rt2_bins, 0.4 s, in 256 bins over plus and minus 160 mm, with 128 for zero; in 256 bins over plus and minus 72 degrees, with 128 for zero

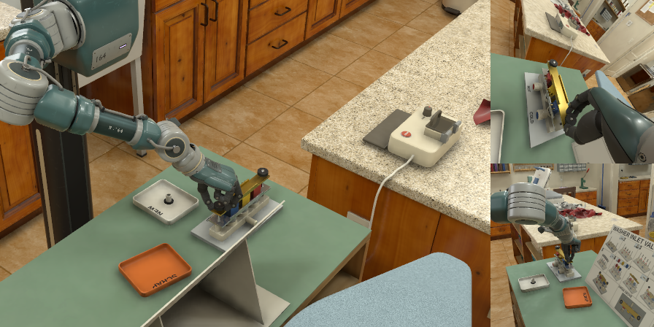R 536 -97 960, 2 3 -100, 68 73 4, 18, tips 14 31 124, 24 63 125, 6 64 125, -10 43 56, -22 41 51. Base. Camera 1312 -1154 2045, -45 67 -59, 81 59 5

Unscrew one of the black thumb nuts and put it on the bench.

0 129 127 128 128 128 164 247 128 128 128 128 128 128 128 128 128 128 128 128 128 128 128 128 128 128
